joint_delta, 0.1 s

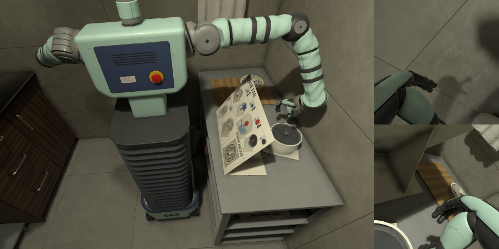R joints -13 99 -98 78 43 78 -8, -18 -630 126, -1 0 -100, 97 26 -1, 48, tips 12 9 104, 20 69 105, 5 70 105. L joints 43 57 -47 133 70 -109 107, 414 177 270, 0 0 -100, -100 0 0, 81, tips 13 10 103, 18 -89 104, 3 -89 105. Torso joints 317. Base. Camera -646 -131 817, 67 -2 -74, -9 -100 -4

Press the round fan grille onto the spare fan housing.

R557531527533505410575499t500500500i500500500m500500500 L500501501500500501499500 B500500500
